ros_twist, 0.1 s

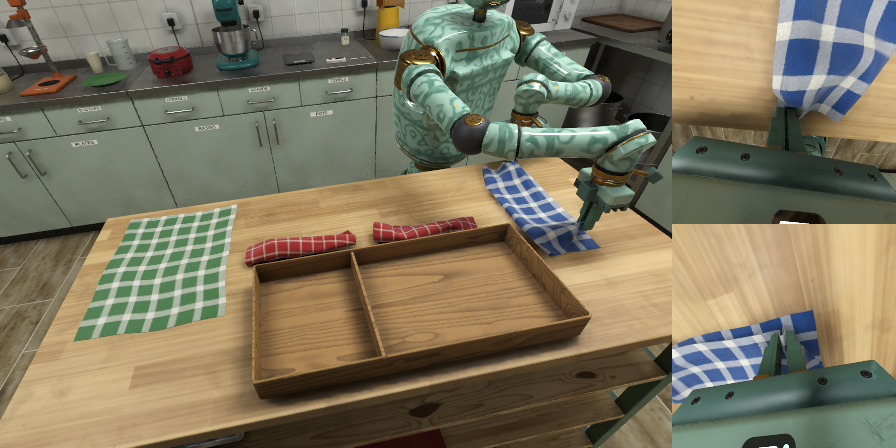R 641 -197 42, 0 1 -100, 86 -51 0, 9. L 348 -44 34, 0 0 -100, -54 -84 0, 2. Base. Camera 837 -1034 606, -65 43 -63, 59 81 -6

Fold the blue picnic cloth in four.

right_twist: {linear: {x: 0.013, y: 0.010, z: -0.066}, angular: {x: 0.00, y: 0.00, z: 0.00}}
right_gripper: {position: 0.005}
left_twist: {linear: {x: -0.009, y: -0.005, z: -0.031}, angular: {x: -0.08, y: 0.01, z: 0.00}}
left_gripper: {position: 0.000}
cmd_vel: {linear: {x: 0.000, y: 0.000}, angular: {z: 0.00}}
